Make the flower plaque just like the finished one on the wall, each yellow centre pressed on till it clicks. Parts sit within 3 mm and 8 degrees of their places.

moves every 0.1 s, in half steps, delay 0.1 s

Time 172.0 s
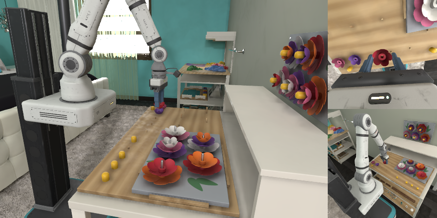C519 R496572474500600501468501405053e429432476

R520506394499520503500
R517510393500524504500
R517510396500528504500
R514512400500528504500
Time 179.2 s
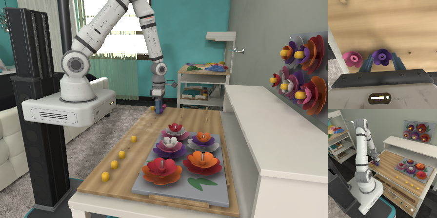C519 R494592511500600501482501402053e446444498

hold
R498478504
R499452503
R498420501
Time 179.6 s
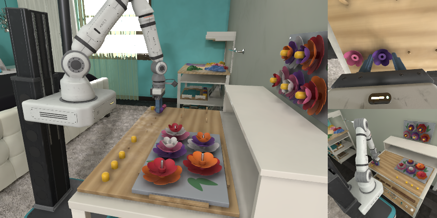C519 R494589511500600501482501402053e445443497

R499404491
R508414461498500501500
R514440428497498502500
R518472402498492504500
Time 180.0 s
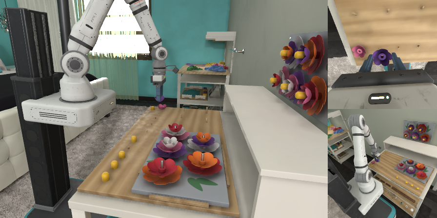C519 R496572505501600501482501402053e431433490

R515492393498488504500
R514502388498488501500
R513506389498490501500
R510508388498490504500
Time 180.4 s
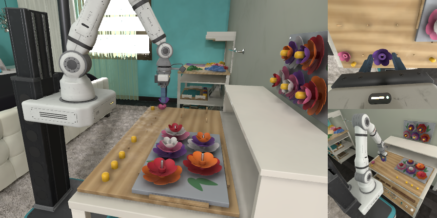C519 R502569482500600501490501400053e430432480

R508508389498490504500
R506510390500490504500
R506510390500490504500
R505512391500490504500
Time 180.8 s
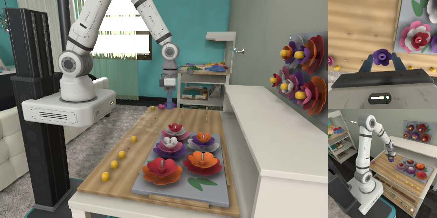C519 R508569459500600501498501400053e433434470

R502514395500490504500
R500514396501490506500
R500516396501490506500
R500518399501492506500
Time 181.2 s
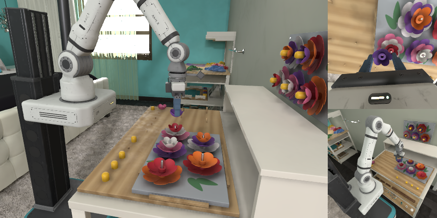C519 R515569435500600501505501400053e438437459

R496518401504492507500
R494520404504490507500
R490524406504490507500
R489528412505488509500
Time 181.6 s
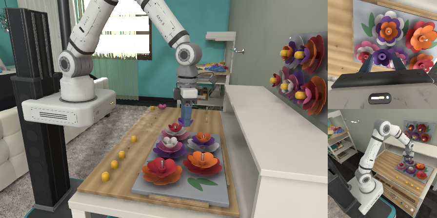C519 R522569412499600501512501401053e443443448

R485530414508488509500
R483538418508488509500
R477544428508492509500
R469558458509496511500
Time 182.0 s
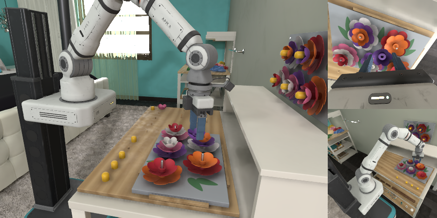C519 R528570388499600501520501402053e448452435

R459568489
R452562516
hold
hold
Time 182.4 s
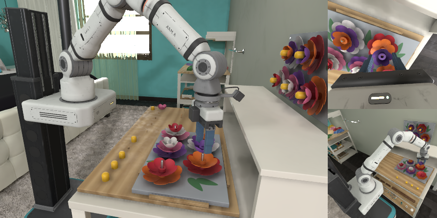C519 R531574379500600500521500402053e452460428

hold
R441546538
R441550538
R440554539
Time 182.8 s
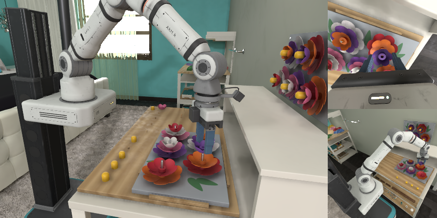C519 R531575379500600500521500402053e452461428

R440556541
R440562541
R440566539
R438566540
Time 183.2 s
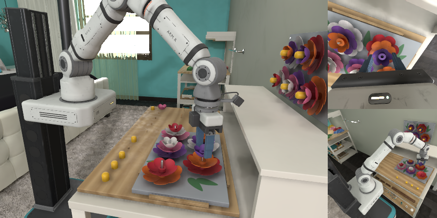C519 R531579379500600500521500402053e453462428

R438560540
R438552540
R440546539
hold
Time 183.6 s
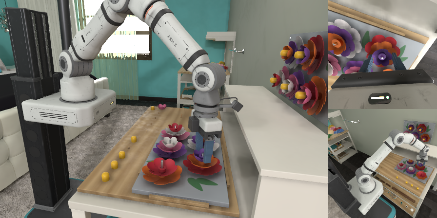C519 R531582379500600500521500402053e455464427

hold
R438544540512500514510
R438542540512500514508
R438542540
hold
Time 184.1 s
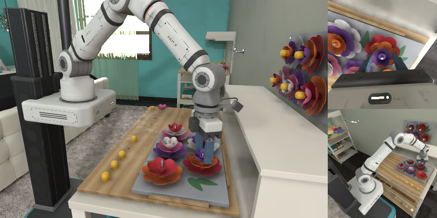C519 R531582379500600500521500402063e455464427

R439538542
R438520540
R438498545
R433492575510500513500
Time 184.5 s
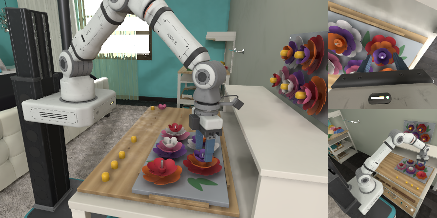C519 R531579379500600500521500402061e454463427

R430500611509500511503
R429510633507504512500
R427516634507510512500
R429522633507512512500
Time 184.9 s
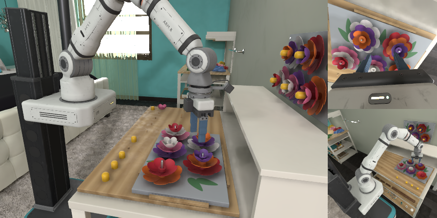C519 R528572396500600499519499402064e450453436

R430524632506512510500
R431522629505510509500
R432520627505508509500
R435518625505508509500
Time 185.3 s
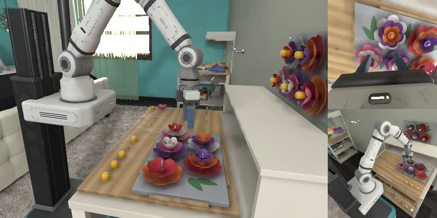C519 R523571420501600499511499401064e445444449

R437516624505508509500
R438514621505508509500
R440512617502508508500
R442512616501508506500
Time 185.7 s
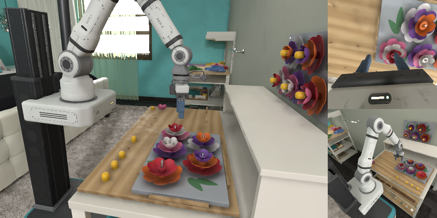C519 R517572444500600500505500400064e442439460

R445512617501508506500
R447510616501510506500
R449510612501510506500
R452508613500508504500
